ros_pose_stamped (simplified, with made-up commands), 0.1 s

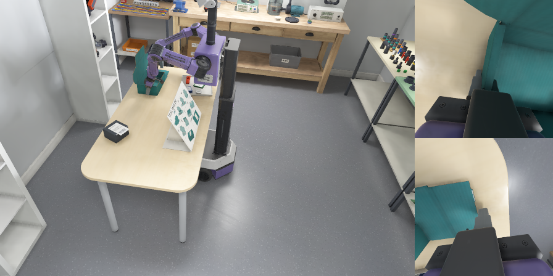R 538 -354 30, -1 0 -100, 4 -100 0, 0. L 516 78 20, 25 1 -97, 4 -100 0, 13. Base. Camera -256 1955 1315, 11 -74 -66, -98 -19 6
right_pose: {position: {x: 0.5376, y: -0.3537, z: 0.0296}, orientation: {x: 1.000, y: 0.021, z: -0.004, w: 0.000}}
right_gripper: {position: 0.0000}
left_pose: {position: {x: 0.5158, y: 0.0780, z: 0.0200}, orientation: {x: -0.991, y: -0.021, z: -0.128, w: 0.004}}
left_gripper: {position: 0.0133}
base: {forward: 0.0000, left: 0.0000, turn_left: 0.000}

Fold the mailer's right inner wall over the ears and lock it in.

right_pose: {position: {x: 0.5378, y: -0.3535, z: 0.0285}, orientation: {x: 1.000, y: 0.021, z: -0.001, w: 0.002}}
left_pose: {position: {x: 0.5169, y: 0.0776, z: 0.0178}, orientation: {x: -0.991, y: -0.021, z: -0.133, w: 0.003}}
left_gripper: {position: 0.0038}
